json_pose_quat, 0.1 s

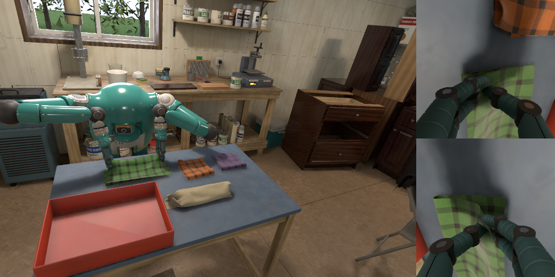R 403 -108 43, 31 14 -94, -95 -3 -32, 0, tips 0 -6 145, 12 2 147, -12 4 148. L 392 136 40, 31 -3 -95, 95 3 30, 0, tips 0 4 145, 12 -2 147, -12 -2 147. Base. Camera 1377 -113 689, -79 40 -46, 40 91 11
{"right": {"position": [0.403, -0.108, 0.043], "rotation": [0.160, -0.713, 0.679, -0.066], "gripper": 0.000, "thumb": [0.000, -0.006, 0.145], "index": [0.012, 0.002, 0.147], "middle": [-0.012, 0.004, 0.148]}, "left": {"position": [0.392, 0.136, 0.040], "rotation": [0.122, 0.690, 0.707, 0.097], "gripper": 0.000, "thumb": [0.000, 0.004, 0.145], "index": [0.012, -0.002, 0.147], "middle": [-0.012, -0.002, 0.147]}, "base": [0.000, 0.000, 0.000]}

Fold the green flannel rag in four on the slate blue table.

{"right": {"position": [0.408, -0.108, 0.041], "rotation": [0.158, -0.714, 0.680, -0.064], "thumb": [0.000, 0.018, 0.132], "index": [0.012, -0.017, 0.136], "middle": [-0.012, -0.017, 0.136]}, "left": {"position": [0.397, 0.136, 0.038], "rotation": [0.120, 0.690, 0.707, 0.095], "thumb": [0.000, -0.017, 0.132], "index": [0.012, 0.017, 0.136], "middle": [-0.012, 0.017, 0.136]}, "base": [-0.001, 0.000, 0.000]}
